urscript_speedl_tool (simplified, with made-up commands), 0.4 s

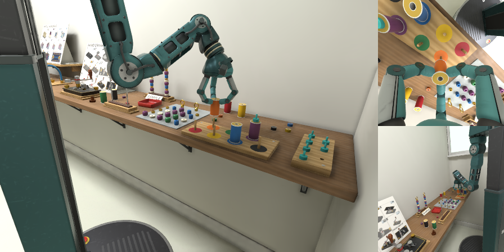R 92 178 679, 0 100 0, -89 0 46, 26, tips 0 -22 136, 17 10 136, -19 11 136. Base. Camera 278, 1 36 93, 100 -3 0

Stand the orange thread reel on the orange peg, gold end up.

speedl(in_tool([0.008, 0.000, 0.024, 0.00, 0.00, 0.00]), a=5)
rq_move(236)
set_thumb([0.000, 0.000, 0.000])
set_index([0.000, 0.000, 0.000])
set_middle([0.000, 0.000, 0.000])
set_base([0.000, 0.000, 0.000])
